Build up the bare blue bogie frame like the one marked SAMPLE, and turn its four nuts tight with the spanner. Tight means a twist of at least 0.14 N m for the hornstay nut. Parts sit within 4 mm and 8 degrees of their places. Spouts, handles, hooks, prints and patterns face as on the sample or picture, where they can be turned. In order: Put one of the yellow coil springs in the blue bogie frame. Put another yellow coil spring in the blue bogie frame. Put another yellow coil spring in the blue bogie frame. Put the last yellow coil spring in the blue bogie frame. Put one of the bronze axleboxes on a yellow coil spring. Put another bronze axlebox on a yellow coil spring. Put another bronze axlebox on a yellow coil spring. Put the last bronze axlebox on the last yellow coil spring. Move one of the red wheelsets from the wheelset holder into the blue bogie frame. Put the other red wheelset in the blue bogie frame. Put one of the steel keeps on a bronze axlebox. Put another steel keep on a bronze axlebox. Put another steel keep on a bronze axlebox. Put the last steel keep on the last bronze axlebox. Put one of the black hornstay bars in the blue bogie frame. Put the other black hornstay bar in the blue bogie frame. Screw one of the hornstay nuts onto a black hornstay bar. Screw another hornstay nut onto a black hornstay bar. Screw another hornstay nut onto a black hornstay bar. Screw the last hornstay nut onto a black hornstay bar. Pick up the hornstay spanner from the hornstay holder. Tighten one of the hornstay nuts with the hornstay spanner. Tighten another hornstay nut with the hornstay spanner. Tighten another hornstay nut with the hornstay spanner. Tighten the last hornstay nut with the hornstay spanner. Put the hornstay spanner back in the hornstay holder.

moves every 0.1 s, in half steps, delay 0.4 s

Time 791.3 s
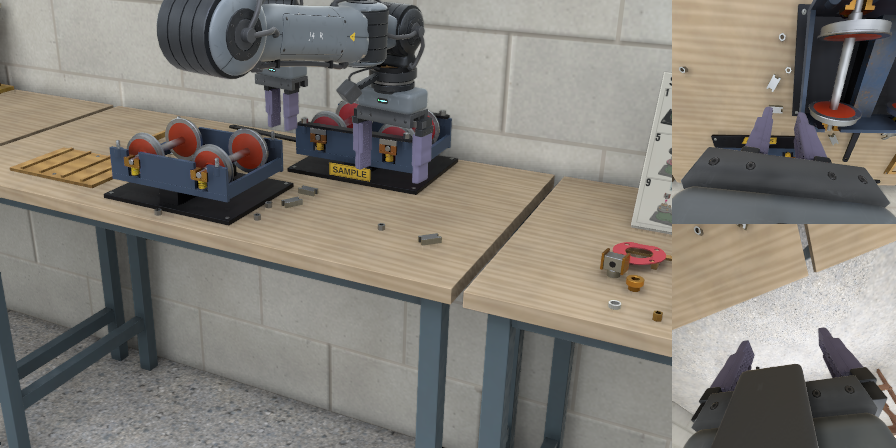C522 R524604553500600500575500434094e465537485 L483615656500600500426500567032e421518686

B513482447
B510486459
B507491472
B503495487
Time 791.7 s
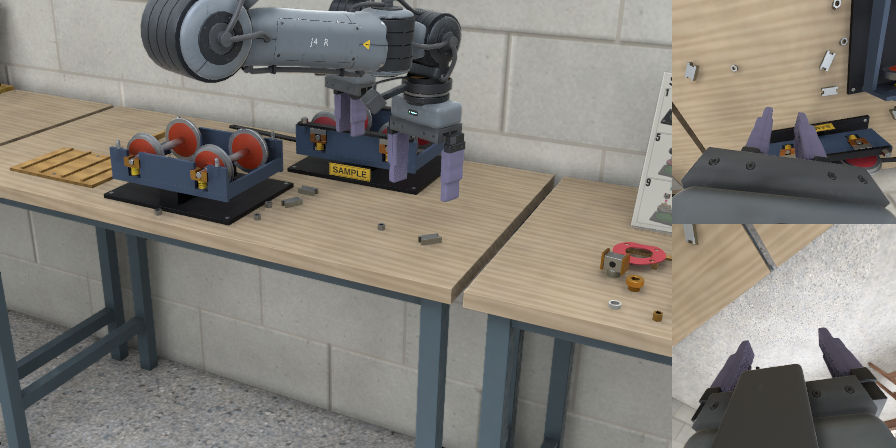C522 R533604536500600500560500420094e461537482 L514615645500600500441500581032e460518687

hold
hold
hold
hold
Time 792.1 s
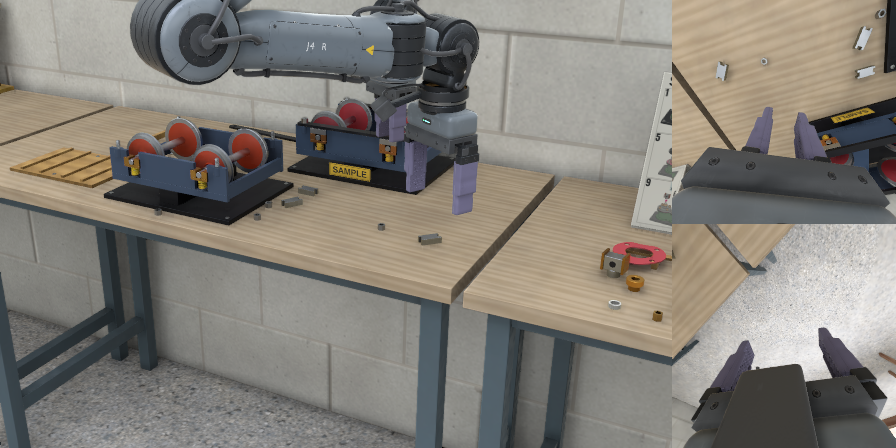C522 R536604528500600500552500415094e459537481 L527615638500600500449500586032e477518685

hold
hold
L505496488500502500500
L514496473500504500500
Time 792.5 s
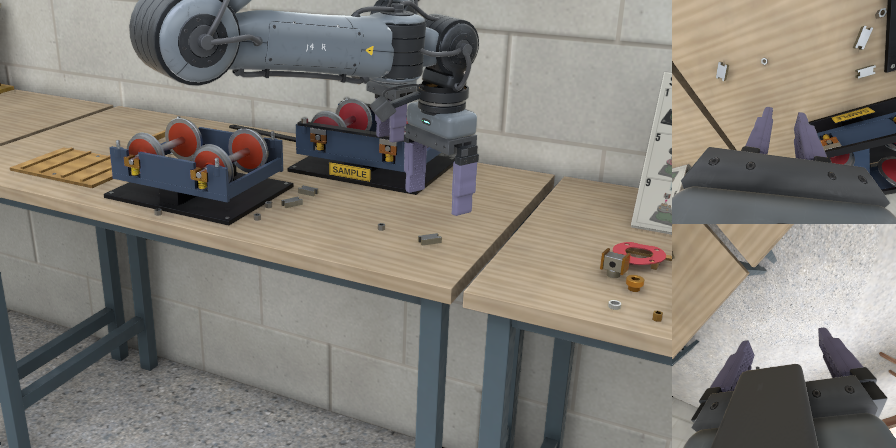C522 R535604529500600500552500415094e459537481 L526615638500600500448500586032e476518685

L527512446500508500500
L535532427500512500500
L541546415500514500500
L542552414500514500500e562532427
L542558417500514500500e557530421
